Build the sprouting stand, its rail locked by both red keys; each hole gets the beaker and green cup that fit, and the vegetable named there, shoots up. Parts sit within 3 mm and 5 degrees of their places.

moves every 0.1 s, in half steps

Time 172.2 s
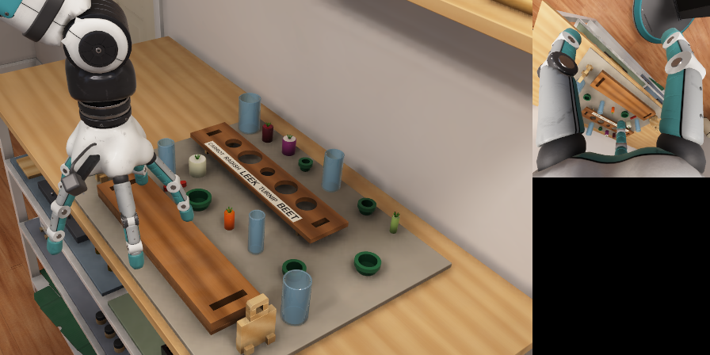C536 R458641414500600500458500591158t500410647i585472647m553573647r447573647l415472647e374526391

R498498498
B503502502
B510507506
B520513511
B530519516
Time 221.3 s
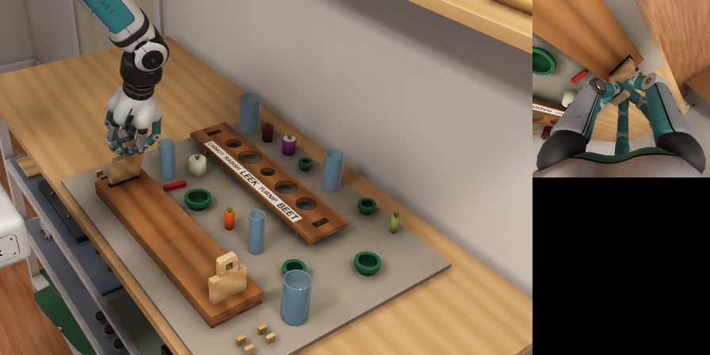C536 R437690531477596516451475583012t500491645i516496644m509513644r493516645l485493643e408554469

R502506498t502521485i481506487m494474482r504469480l504517494
R498508500496500498500t502521485l503517495
R494508505491498495500t503521485i481506488m495474483
R493508509491498491500t503521485r503469481
R493508511491500491500t503521484
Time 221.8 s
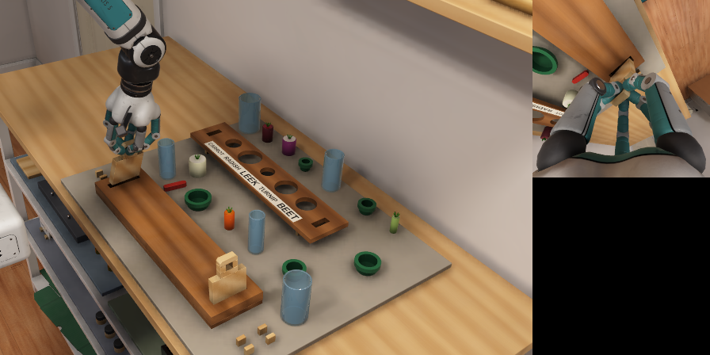C536 R437690531481597511449480584012t500491645i515496644m509512644r494516644l486493642e407554470

R493510511491500491500t503521484
R493514509491498491500t503521484r502469480
R491516509493498491500t500519487i478506485m486481484r511477484l516508488
R491518509493500493500
R493520507493500493500
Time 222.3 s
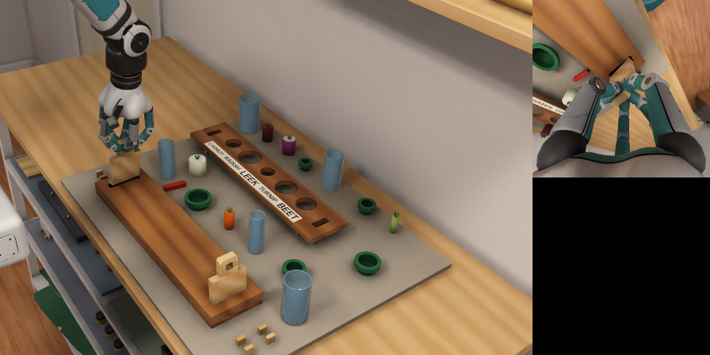C536 R434690533489599504447490585011t500491645i515496643m508513643r496516643l488493641e404554473

R495522507495500490500
R506500499502500502500
hold
hold
hold
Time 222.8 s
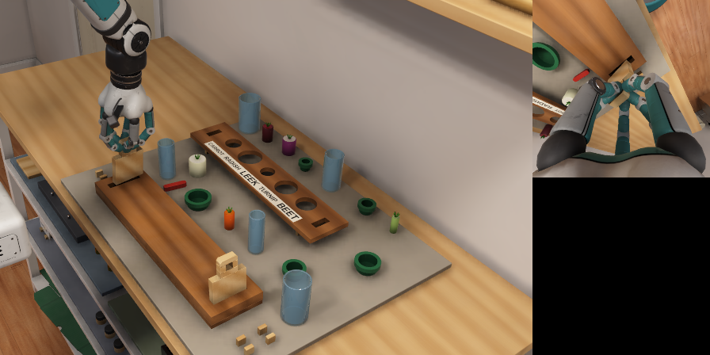C536 R435691534489599504447491584011t500490645i514496642m507513643r495516644l488492640e404554473

hold
hold
R499490494500500502500t500515491i486504492m492485491r506482490l507507495
R501484494500502502500t500513492i488503493m493487492r505484491l506506496
R501488490503508506500
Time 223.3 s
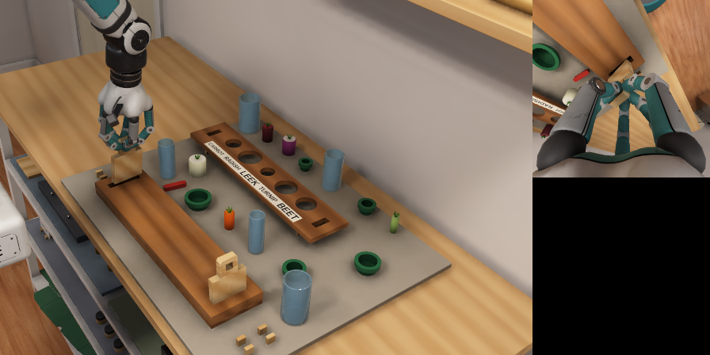C536 R434689533489599504448491585012t500490645i514496643m507513643r495516644l488492641e403553472

R503496488505512512500m493486491
R504500485506514515500
R502500486504514516500
R501500488503510512500
R501500490503506506500
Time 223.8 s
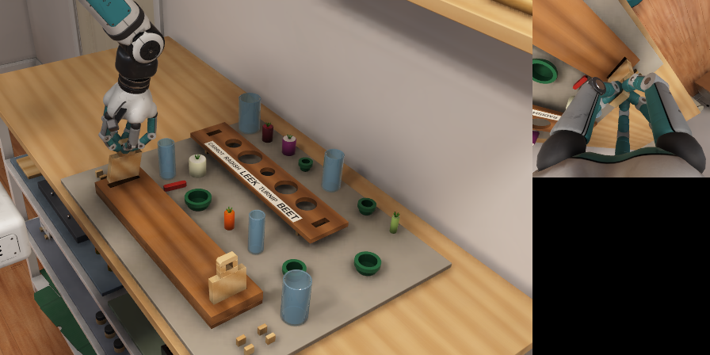C536 R435689531477597510460482590012t500490645i514496643m507513643r495516644l488492641e406553470

hold
hold
hold
R500498496502502500500
R501500494502504500500
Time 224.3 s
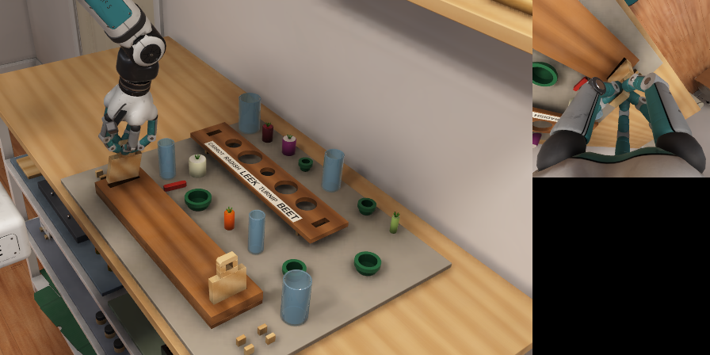C536 R435689530477597511462481590012t500490645i514496643m507513643r495516644l488492641e407553469

R501502494
hold
R500500498
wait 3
R500498500
R502500502502498500500
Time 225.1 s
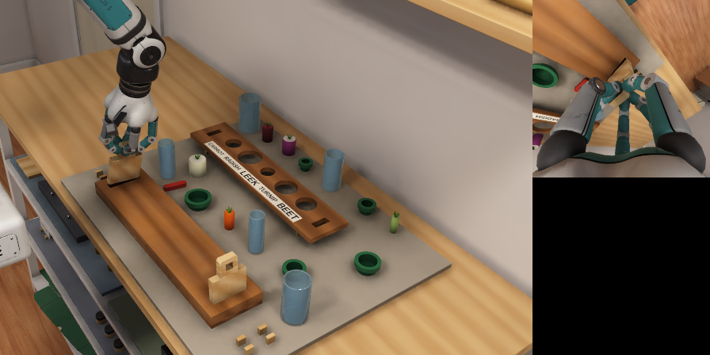C536 R435690530477597511462481591012t500490645i514496643m507513643r495516644l488492641e407553470

hold
R500502496r506483490l507507495
hold
R499502494
hold
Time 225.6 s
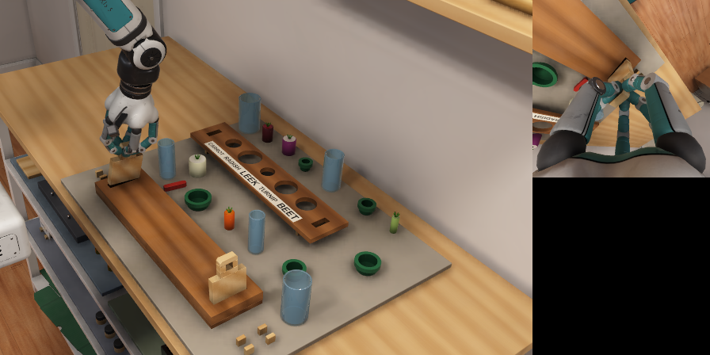C536 R435691530477597512462480590012t500490645i514496643m507513643r495516644l488492641e407554470

R502498496500500498500
R498498500497500494500
R494500505493500493500
R493500507491498491500
R493500507491498491500
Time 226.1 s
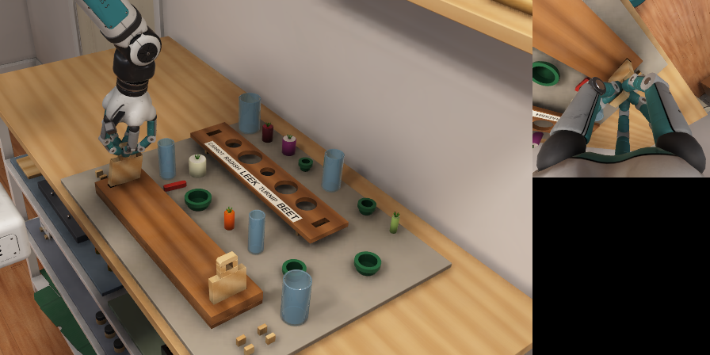C536 R435691531482598507460486591012t500490645i514496643m507513643r495516644l488492641e406554471

R491500507491500491500
R490502505493500493500
R490504503495500492500
R492504503495500490500
R490504503495498490500
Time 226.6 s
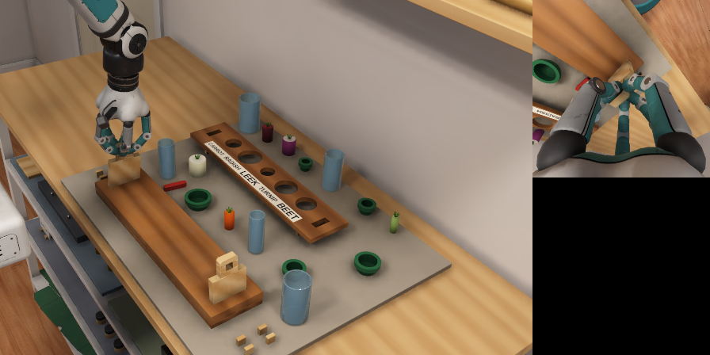C536 R433693533490600500459496591012t500490645i514496643m507513643r495516644l488492641e404554474

R490504501497498490500
R492506499501500492500
R493506495
R495506492504500498500
R497508494
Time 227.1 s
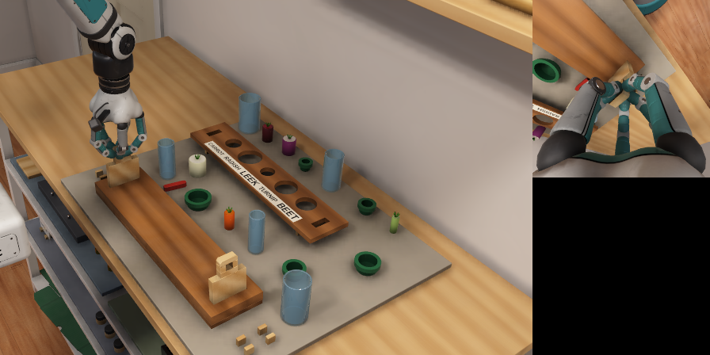C536 R431695533496600501458498591012t500490645i514496643m507513643r495516644l488492641e402554475

R498510496500500498500
hold
Rt499515491i487504492m492485490r507482489l509508493
Rt499517489i484505490m490483488r508480486l511509491
Rt499518488i482506488m489481486r510478484l513510489
Rt499516489i485504492m490483488r509482487l510507493
Rt499511494i495501497m494488493r505487492l502505498
Rt500484506i520493508m508508505r491507505l478496510
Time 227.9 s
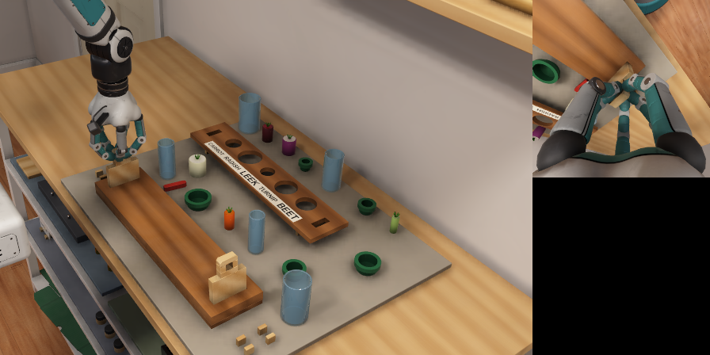C536 R431696533497600500459498591012t500490645i514496643m507513643r496516644l488492641e402554475

Rt500447509i568477505m524530510r470537509l431481508
R500502496t500427503i588471492m538550507r456555504l412475495
Rt500437496m536548501r461547499l419475479
Rt500465492i539487483m523531496
Rt500486495m514519493r488513495
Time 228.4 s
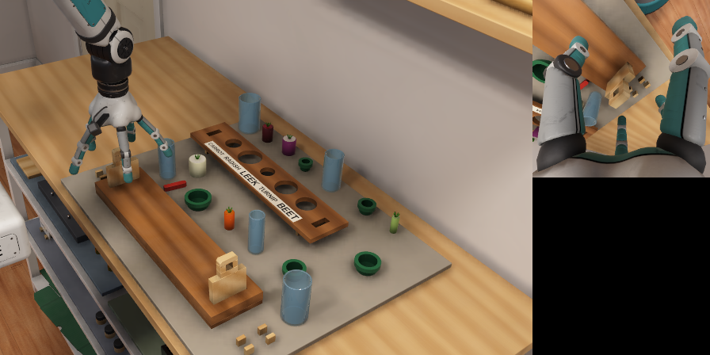C536 R431696533497600500458498591146t500416649i600467639m545562651r453566649l396466636e402555476

Ri512496490
Ri510497492l497499497
Rt500498499r499501499l498500499
hold
Rt500499500
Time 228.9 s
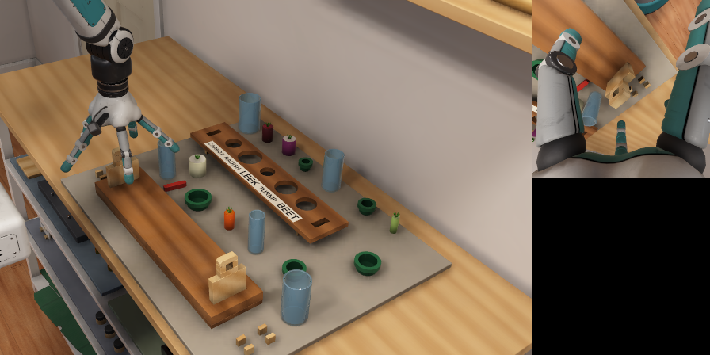C536 R431696533497600500458498591158t500410646i613463629m552572646r448573647l386463628e402555476

hold
hold
hold
R502484498t500504500m498497500r502497500
R508468499500502500500t500507500m497496500r503495500
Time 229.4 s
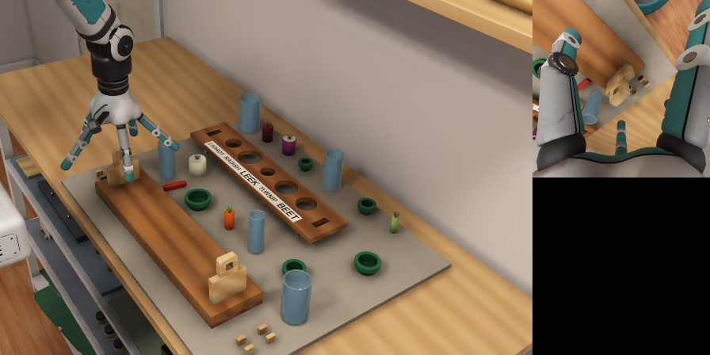C536 R431694533497600500459498591158t500412647i613463629m551571647r449571647l387463629e402554475

R534454502500512500500t500510500m497496500
R565454507500526500500t500504500m497496500r503496500
R592476512500542500500t500502500m497496500r503496500
R610504514498554498500t500501500r502497500
R616518516498562498500
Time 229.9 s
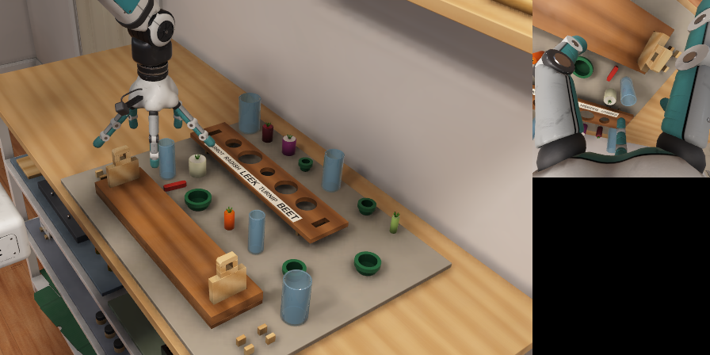C536 R454689536497600500494500600145t500419647i613463629m547565647r453565647l387463629e408556475

R616518516498566498500t500504501i499500501m497496501r503496501l501500501
R616516516500570498500t500499500i499500500m500501500r500501500l501500500
R616516516500570496500t500501500m499498500r501498500
R616516516500568496500t500499499i501500499m501502499r499502499l499500499
R616516516500566498500i502499498l498499498
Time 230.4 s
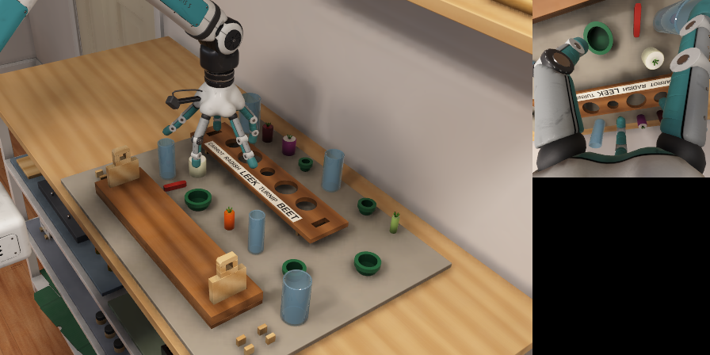C536 R486694542499600500556501583142t500420647i610464632m546564647r454564647l390464632e426570483

R614520514500560498500i502499498l498499498
R606528513500552498500i504499496m501501500l496499496
R579544510502536498500
R549556505502518496500
R522548502
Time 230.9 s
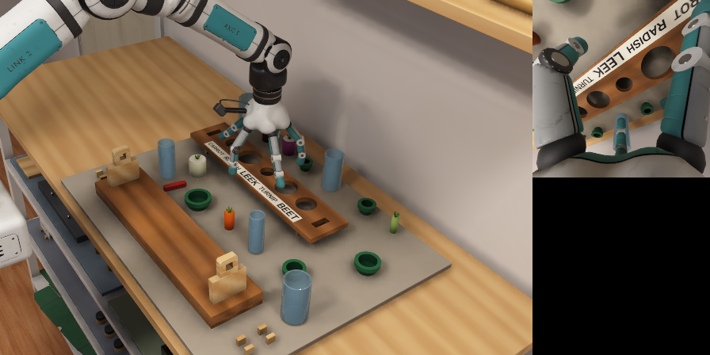C536 R508706545500600500581500558144t500420647i611464631m547565646r453565646l389464631e441589488

R506530499
R500512498
R498502498500500500500
hold
hold
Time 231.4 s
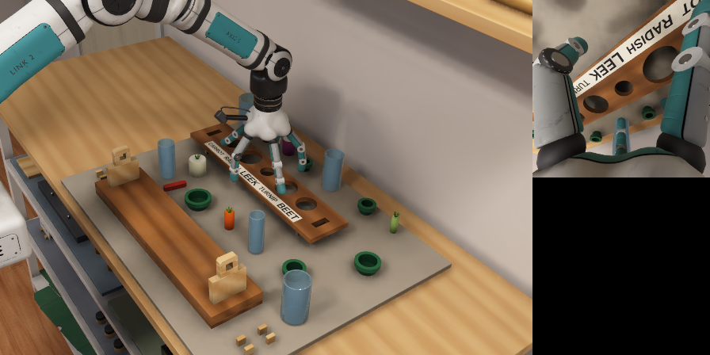C536 R508709545500600500581500558144t500420647i611464631m547565646r453565646l389464631e442592489

R500506498t500502500i502499498m499498500r502498500l498499498
R500514498t500506500m497495500r504495500
R500520498t500509500m495493500r505492500
R500520498t500511500m494491500r506491500
R500516498m493491500r507490500
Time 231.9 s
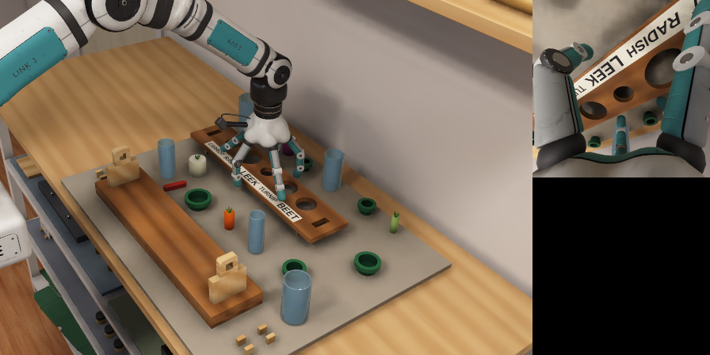C536 R509713546500600500581500558124t500430647i611464631m542557646r459556646l389464631e443594490

R500510498t500506500m493490500r507490500
R498506496t500504500m493490500r507490500
Rt500505500m493490500r507490500
Rt500507500m499499500r500500501
Rt500501500m498497500r502497500
Rt500513500i499500501m493490499r507489499l501500501
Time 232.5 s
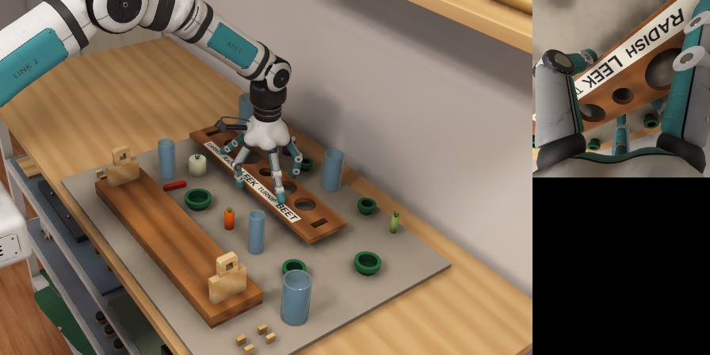C536 R508715546500600500581500558107t500435647i611464631m535549646r465549647l389464631e444595491

Rt500523498i496501503m487480497r514479496l504501504
Rt500528496i493502506m485478496r515478495l507502506
Rt500531495i493503506m485476494r515476494l507503506
Rt500533493m488476494r512476494l507503506
Rt500533494i494502505l507503506
Rt500532494i493502505m490476494r510475494
Rm491475494l508503506
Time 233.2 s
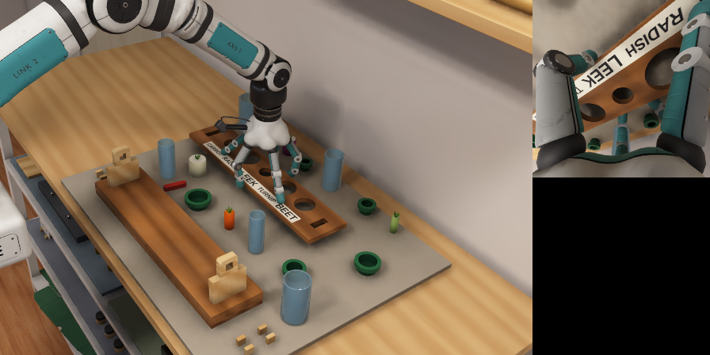C536 R508714546500600500581500558100t500436647i609464633m530546646r470546646l392465633e444595491

hold
R500496498i494502505r509474494
R500482498m492474494r508473494l506502505
R500460496
R493424489
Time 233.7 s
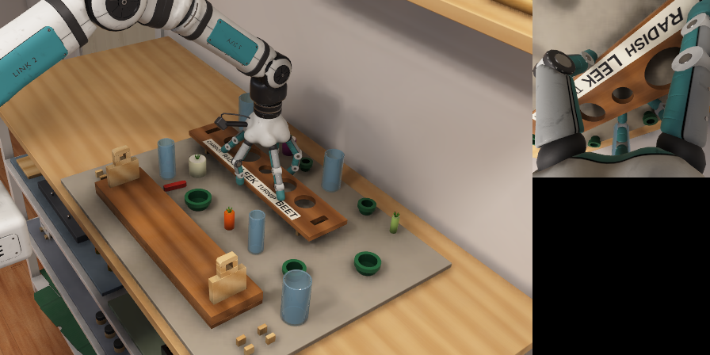C536 R508711545500600500581500558100t500436647i608464634m530546646r470545646l392465634e443593490

R481400476i493503505m493473494r507473494l508503506
R456410448502500498500
R433436421504500498500
R420456406504498498500i494502505m495473494r506472494l506502505
R415468402504498498500
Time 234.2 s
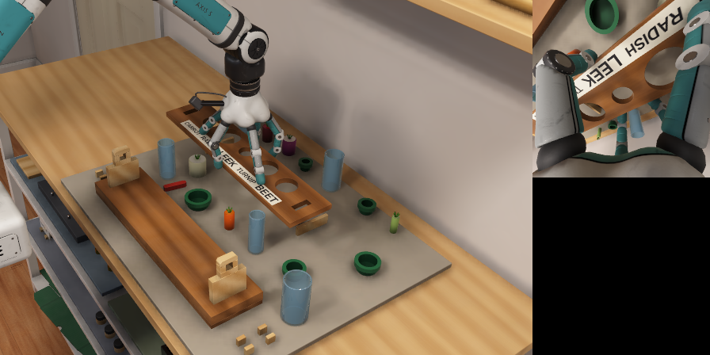C536 R495692530502600503581496559100t500436647i608464633m531545646r470545646l392465634e430568477

R415474402502500498500r505472494
R415476401502500498500m495473494r504473494l508503506
R415474401502498498500
R417476404502498500500m496473494r503473494
R426484413502500500500i493503505m497474494l506503505
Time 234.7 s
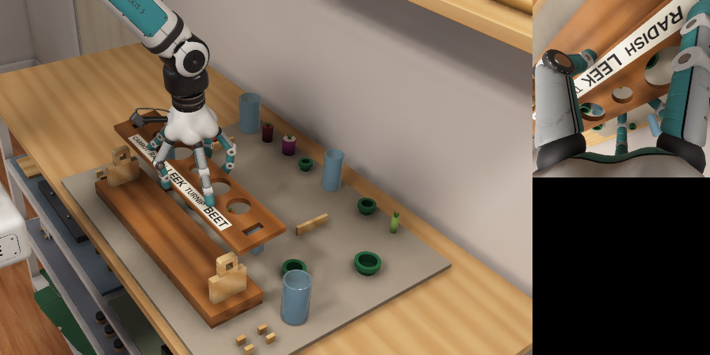C536 R472685503506600506580492559100t500435647i608464633m531545646r470545646l393465634e410551458

R440494430
R463508458500500500500i494503505r502472494
R484518482m498474494l508503506
R497514494
R502504498i494503505r501473494
